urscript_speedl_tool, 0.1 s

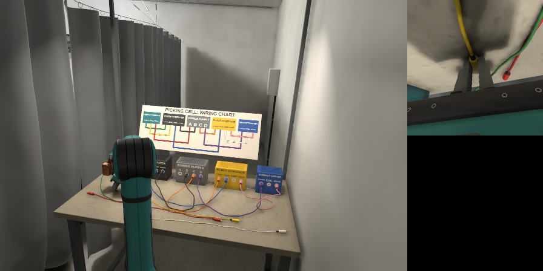R -446 705 1218, -48 87 12, -23 0 -97, 12. Base. Camera 721, 1 31 95, 100 -3 0

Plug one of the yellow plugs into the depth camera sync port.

speedl(in_tool([-0.027, -0.003, -0.040, 0.08, 0.01, 0.16]), a=5)
rq_move(254)
set_base([0.000, 0.000, 0.00])
